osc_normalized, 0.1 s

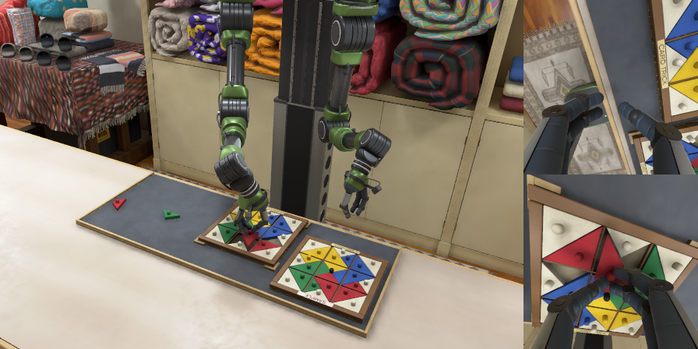R 559 113 965, -9 -10 -99, 40 -91 5, 2, tips 0 -11 145, 12 13 146, -12 4 145. L 351 372 996, 0 0 -100, 93 -36 0, 20, tips 0 19 145, 12 -18 146, -12 -18 146. Base. Camera 1616 678 1809, -79 -40 -48, -46 89 3

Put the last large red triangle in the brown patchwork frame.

[0.026, 0.009, -0.008, 0.007, -0.007, -0.001, 1.00, 0.000, 0.000, 0.000, 0.000, 0.000, 0.000, 0.000, 0.000, 0.000, 0.000, 0.000, 0.000, 0.000, 0.000, 0.000, 0.68, 0.000, 0.000, 0.000, 0.000, 0.000, 0.000, 0.000, 0.000, 0.000, 0.000, 0.000, 0.000]
